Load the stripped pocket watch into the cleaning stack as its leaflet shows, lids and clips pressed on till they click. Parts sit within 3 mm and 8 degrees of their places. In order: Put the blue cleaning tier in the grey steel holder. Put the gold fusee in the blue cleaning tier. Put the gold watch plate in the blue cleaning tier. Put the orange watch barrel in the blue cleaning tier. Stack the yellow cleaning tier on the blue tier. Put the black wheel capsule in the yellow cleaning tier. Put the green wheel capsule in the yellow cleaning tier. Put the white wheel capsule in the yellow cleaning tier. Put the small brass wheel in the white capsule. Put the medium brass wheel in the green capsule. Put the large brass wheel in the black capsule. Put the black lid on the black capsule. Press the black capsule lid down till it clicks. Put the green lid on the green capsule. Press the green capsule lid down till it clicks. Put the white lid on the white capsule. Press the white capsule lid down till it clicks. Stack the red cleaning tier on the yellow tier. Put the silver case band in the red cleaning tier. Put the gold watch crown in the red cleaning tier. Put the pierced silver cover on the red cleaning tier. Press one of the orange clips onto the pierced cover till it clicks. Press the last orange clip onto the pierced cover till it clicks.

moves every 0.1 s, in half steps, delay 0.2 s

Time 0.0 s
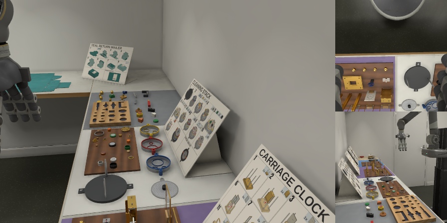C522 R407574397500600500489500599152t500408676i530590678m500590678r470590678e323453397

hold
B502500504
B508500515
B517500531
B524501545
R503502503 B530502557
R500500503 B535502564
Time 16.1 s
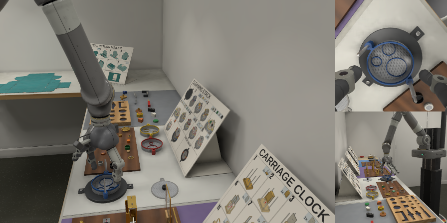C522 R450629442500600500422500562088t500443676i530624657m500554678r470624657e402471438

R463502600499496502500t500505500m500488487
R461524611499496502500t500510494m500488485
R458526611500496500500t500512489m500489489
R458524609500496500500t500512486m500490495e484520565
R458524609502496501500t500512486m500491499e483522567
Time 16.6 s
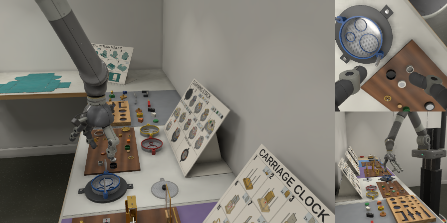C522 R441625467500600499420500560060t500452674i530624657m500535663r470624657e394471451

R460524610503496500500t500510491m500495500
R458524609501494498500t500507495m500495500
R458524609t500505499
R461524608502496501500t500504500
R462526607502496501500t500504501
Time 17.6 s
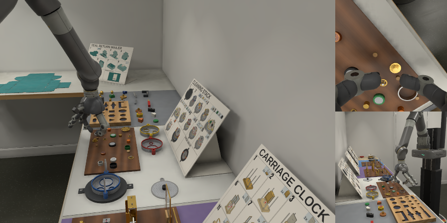C522 R421640522500600499416501554025t500474658i530624657m500522660r470624657e384488484

R500498500i500499500
Ri500501499
hold
R501500498
R501500498
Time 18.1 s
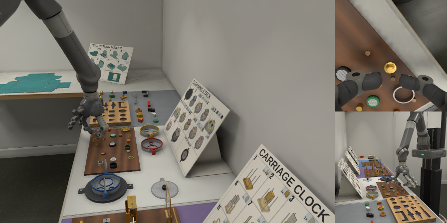C522 R420641522500600500416500554024t500475658i530625656m500522660r470624657e384489484

hold
hold
hold
R500516500
R500532500
R500536500
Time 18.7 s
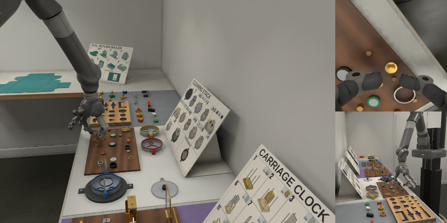C522 R421642522500600500416500554024t500475658i530625657m500522660r470624657e385489485

R500528500
R498520499
R498514499
R501508498
hold
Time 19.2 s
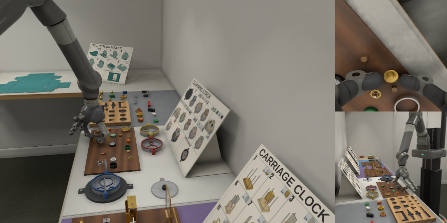C522 R420649522500600500416500554024t500475658i530625657m500522660r470624657e387494487

hold
R501502498t500505501m500496501
R501500498
Rm500496501
R500498500t500504500m500495500
R500482497m500495500
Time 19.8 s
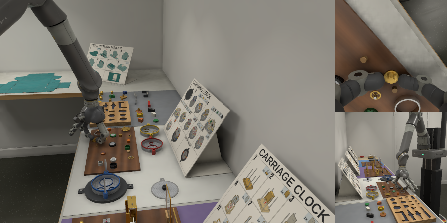C522 R421649522500600500416500554017t500479658i530625657m500519660r470624657e387494487

R503462487500498500500t500500499m500498500
R515454455500496500500i500498502m500497498
R525456421500494500500t500502497i500493506m500494496r500496504e511454447
R530466402502492501500r500492507e520456439
R532472394499492502500t500504498i500492506m500494497r500491507e529462435
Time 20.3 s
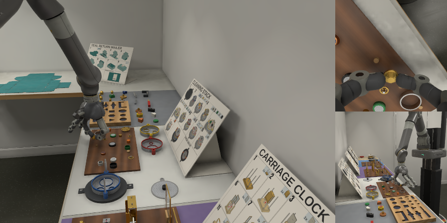C522 R423640513501600500414501551015t500479658i530623658m500517660r470624658e387485479

R534476392499494502500i500492506r500490508e530466434
R534478392500494500500i500492506r500492506
R532476391500492500500i500492505r500492505
R534476392499492502500i500492505r500495503
R534476392497494500500i500492505r500497502
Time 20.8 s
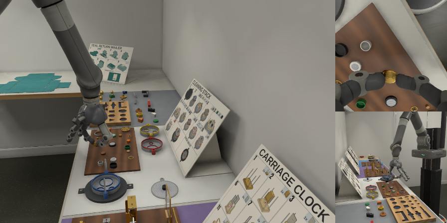C522 R432633483500600501411500545015t500479658i530611668m500517660r470610669e395476459

R532478394497492500500i500492505r500494503
R534476392500492500500i500492505
R535478391500494500500i500493504r500496502e507484436
R532482391499494502500r500495502
R531492398497492500500
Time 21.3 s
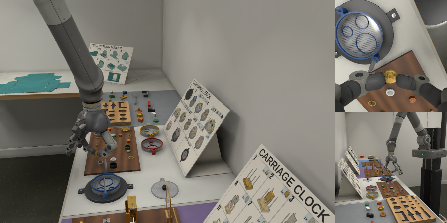C522 R442627453500600501408500538015t500479658i530599675m500517660r470602673e399470439

R523532420498494499500r500495502e543520450
R517568449500496500500i500499500r500495502e569542459
R509570477e562546482
R501552496e543536502
R497526503i500498500e520518507
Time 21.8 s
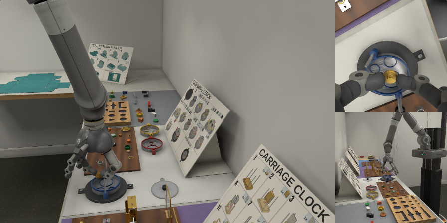C522 R447637434499600501406499533015t500479658i530596676m500517660r470595676e411476426

R499508502e505506504
Re499500502
hold
hold
hold
hold
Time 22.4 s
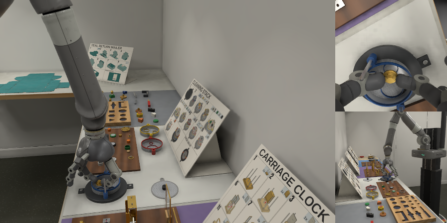C522 R447640434500600500406500533015t500479658i530594676m500517660r470595676e413478427

hold
R499500502
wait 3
R500508500
R500516500
R500516500
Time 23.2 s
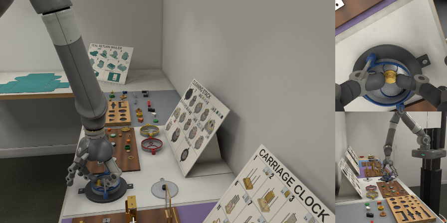C522 R447641435500600500406500533015t500479658i530594676m500517660r470595676e414479427

R500512500
R500508500
hold
hold
hold
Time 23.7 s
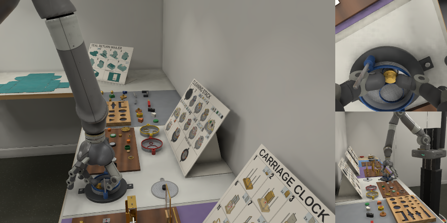C522 R447644435500600500406500533015t500479658i530594676m500517660r470595676e416481428

Rt500502499m500497499
Rt500501500m500499500
Rt500498500m500502500
Rt500497500m500503500
hold
Rt500499500i500502499m500503500r500502499
R500494500
R500486500
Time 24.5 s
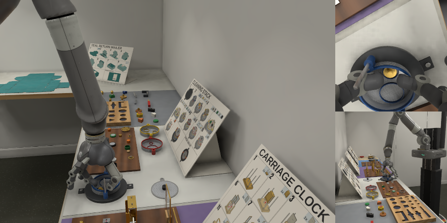C522 R447644435500600500406500533019t500476658i530594676m500519660r470595676e416481428

R498484499i500511494r500512494
Ri500519490r500520489
Ri500518490r500520488
Ri500517488r500516489
Ri500512491r500510492
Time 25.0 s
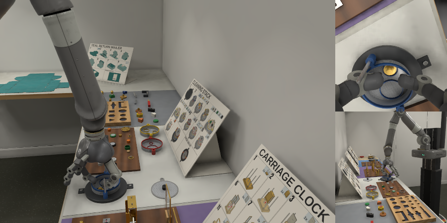C522 R447642434500600500406500533020t500477658i530612667m500521660r470613666e414479427

R500486500t500492500i500509493m500509500r500507494
R502464501t500491500i500505496r500504496
R500450521500508500500m500508500
R502446557500524500500i500501499
R503462589499542502500r500501499
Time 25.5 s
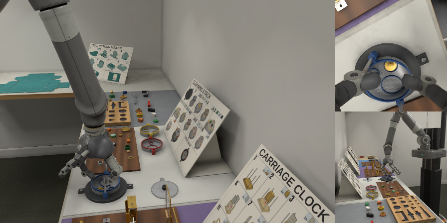C522 R447635436500600500407500536035t500470658i530624658m500528660r470624658e409475427

R505486609499558502500
R504504616500566503500
R506508617502566501500
R506506617503566500500
R503506618503566500500e476526587
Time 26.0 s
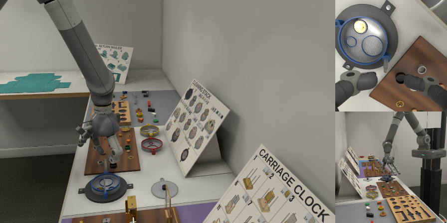C522 R448631465499600501439499579039t500468658i530624657m500530660r470624657e403476448

R503506618502566501500
R504506616502566501500
R505506615501568498500
R504506616503568497500
R503506618504566498500
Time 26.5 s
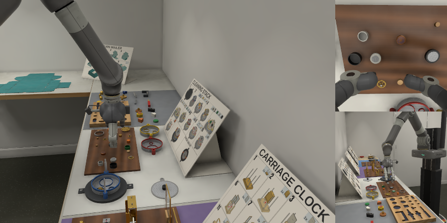C522 R450633498500600502500498600039t500468658i530624657m500530660r470624657e396485472

R504506616503566500500
R505506615501566498500
R504506616503566497500
R503506615503566497500e457568566
R504508613503564497500
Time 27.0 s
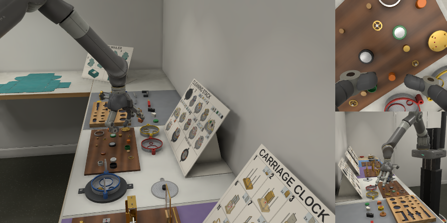C522 R451634530502600503561497580039t500468658i530624657m500530660r470624657e385499492

R503516592503550497500
R502524557503528500500
R502522525503512500500
R505510507
hold
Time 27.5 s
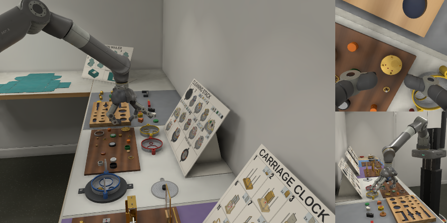C522 R452639551504600502586496550039t500468658i530624657m500530660r470624657e380516503

hold
hold
hold
R500518500
R500534500
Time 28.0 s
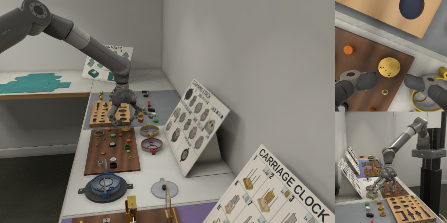C522 R452639551504600502586495550039t500468658i530624657m500530660r470624657e381516503

R501536498
R500526497
R498514499
hold
R500500500
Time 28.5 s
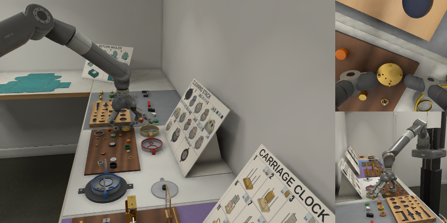C522 R452646551504600502586495551039t500468658i530624657m500530660r470624657e382520504

hold
Rt500506500m500496500
Rm500495500
Rt500506500m500495500
Rm500495500
Rt500498500m500499500
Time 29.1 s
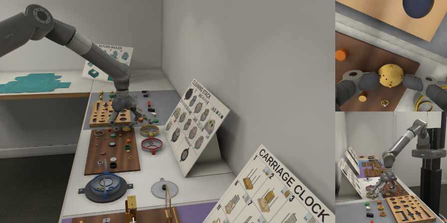C522 R452646551504600503586495550030t500473658i530624657m500526660r470624657e382520504

Rt500500499i500498502m500496498r500498502
R500498497t500501498i500493506m500495497r500494505
R499486489m500496498r500493506
R501472474t500503498i500492506m500494498r500492506
R501464440t500504499i500492506r500492506
R499468408i500492506r500492506
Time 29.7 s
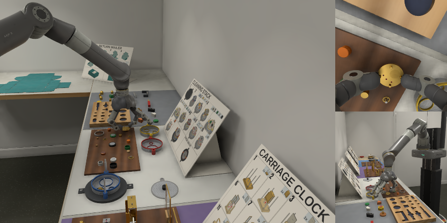C522 R452643548504600503586495550030t500471657i530618663m500525660r470618662e382516502

R498470391499500502500i500492505r500492505e500434466
R499472387497500503500i500492505r500492505e503438463
R500472385i500492505r500492505
R502472383i500492505r500492505
R500472382497500503500i500492504r500492505
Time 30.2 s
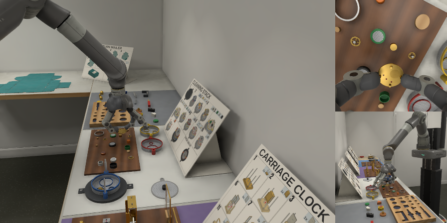C522 R451635519504600503586495550029t500472658i530606671m500524660r470606670e382497492

R499472384i500495502r500492504
R497474385
R499474384497502503500i500496501e510458451
R500472385r500497501
R500472385497500503500
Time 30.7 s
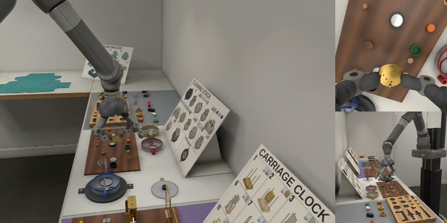C522 R451628487503600502586497550029t500472658i530598675m500524660r470596676e386483476

R500472385
R499476387497500503500
R498490388
R498514397
R500556432e553526490
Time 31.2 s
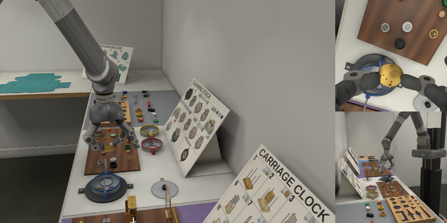C522 R450621455501600501586499551029t500472658i530594676m500524660r470594676e391473460

R500588469496500502500e569550511
R499584492e562550510
R500558500e541536504
R500526500501500498500e518516500
hold
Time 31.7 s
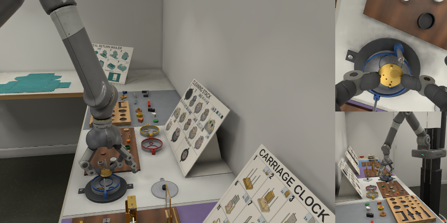C522 R450639446499600499586501550029t500472658i530594676m500524660r470594676e406483459

hold
R499508502
R499516502
R502518501500498500500
R502514501
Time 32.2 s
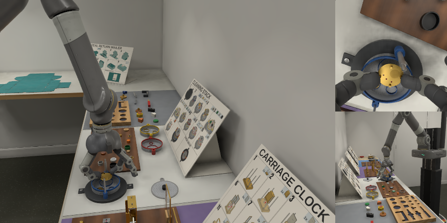C522 R450642446500600500586500550029t500472658i530594676m500524660r470594676e407485458

R500508500
hold
hold
hold
R498500499
hold
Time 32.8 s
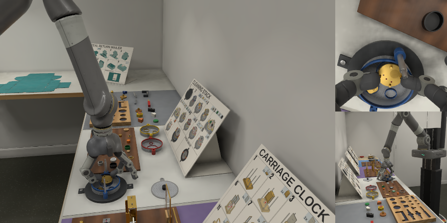C522 R450644446500600500586500551029t500472658i530594676m500524660r470594676e409486458

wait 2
Rt500502499m500497499
Rt500501500m500499500
Rt500498500m500502500
Rt500497500m500503500
hold
Ri500502499r500502499
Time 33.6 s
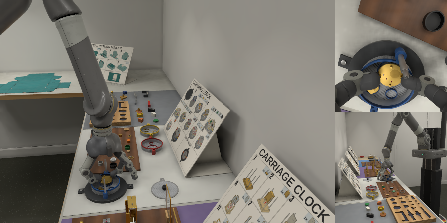C522 R450644446500600500586500551031t500471658i530594676m500525660r470594676e409486458

Rm500502500
Rm500502500
R500496500
R499486502m500502501
R499484502i500502499r500502499
Rt500501500i500515492r500514493
Ri500520489m500499500r500520488
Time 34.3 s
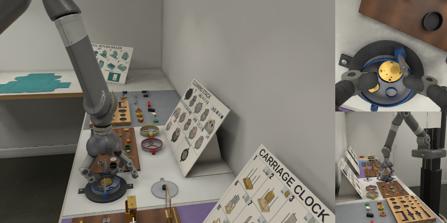C522 R450642446500600500586500551036t500469658i530596675m500528660r470596676e407484458

R501500498i500517490r500519488
Ri500515489r500515489
Ri500510492r500510492
R500496500t500504500i500509493m500496500r500508494
R500474500t500505500m500495500
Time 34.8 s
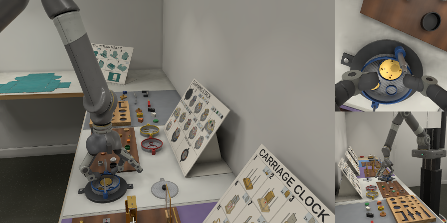C522 R450641446500600500586500551035t500470658i530618662m500528660r470618662e407484458

R498450506m500495500
R491432529500494500500t500504500m500495500
R485434558500482500500m500497500
R475470589499466502500t500503500
R469510608499452502500t500500499i500499501m500498499e470510545
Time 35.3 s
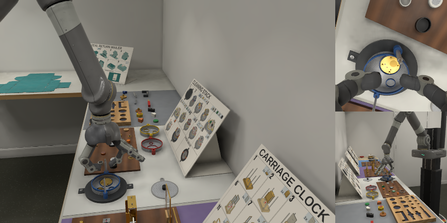C522 R449630450500600500584499555024t500474658i530625656m500522660r470625657e395476459

R469530618499446502500t500502498i500496503m500495498r500497503
R469532618500444500500t500500499i500499500m500499500r500499500
R467530613501446498500t500502499i500499501m500497499r500498501
R469532605501450498500t500501501i500503498m500503501r500502498
R478534576500466500500
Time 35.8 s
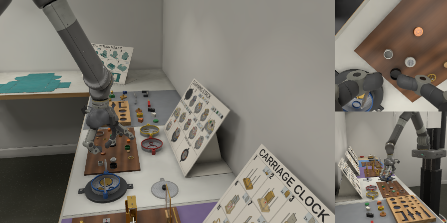C522 R441633480500600499550501587018t500476657i530622659m500518659r470622659e389481472

R488534542502484501500
R496520517503494500500
hold
hold
hold
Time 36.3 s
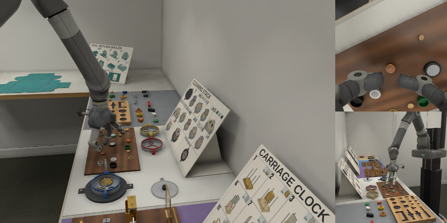C522 R437641495500600499529501596020t500477658i530623658m500521660r470625657e390486478

R500518497
R500534497
R500534500
R500526500
R498514499
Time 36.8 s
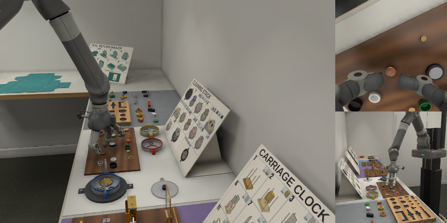C522 R437645495500600500529500596020t500477658i530623658m500521660r470625657e393489479

hold
hold
Rt500505500m500496500
Rm500495500
Rt500505500
Rt500504500m500495500
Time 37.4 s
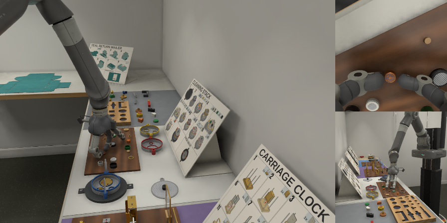C522 R436648495500600500529500596017t500479658i530623658m500519660r470625657e394491479

Rt500498500m500500501
Rt500500499i500500499m500497499r500498502
Rt500502498i500496503m500495497r500493506
Rt500502498i500494505m500496497
R500496500t500503499i500495504m500495498r500492506
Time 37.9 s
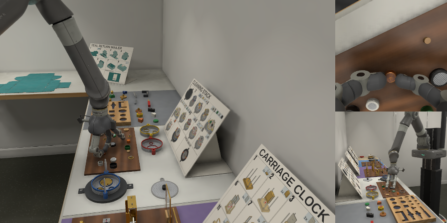C522 R436648495500600500529500596011t500481658i530620661m500516660r470623658e394490479

R500478500t500504498i500496503m500494498r500492506
R503456497i500496503r500492506e472472492
R506430484500508500500i500497502r500492505
R511414465500516500500i500498501r500492505
R524432431499522502500r500492505
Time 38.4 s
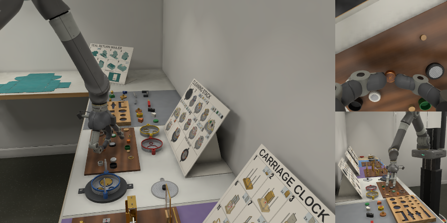C522 R437638493501600500532500595011t500481658i530610669m500515660r470611668e389484476

R534460403499526502500r500492505
R542480391499528502500i500503498r500492505
R542484389499526502500
R539486386500526500500e528490458
R539486386500526500500
